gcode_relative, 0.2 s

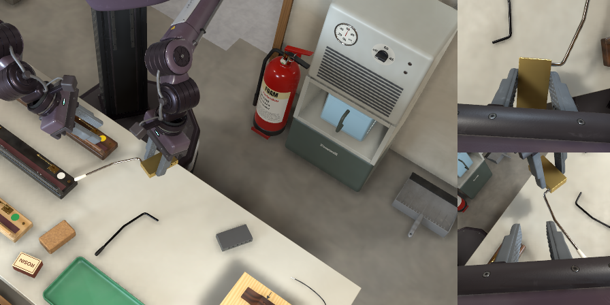R 555 -192 166, 20 65 -73, 95 -30 -1, 32. L 630 -77 104, 8 -24 -97, -96 -29 0, 40. Camera 1333 -270 1208, -51 27 -82, 32 94 11

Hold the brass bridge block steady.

T1 G91 G1 X0.0 Y0.3 Z0.3
T2 G91 G1 X6.0 Y4.2 Z-1.3 A-0.4 B0.1 C7.8 S29.6
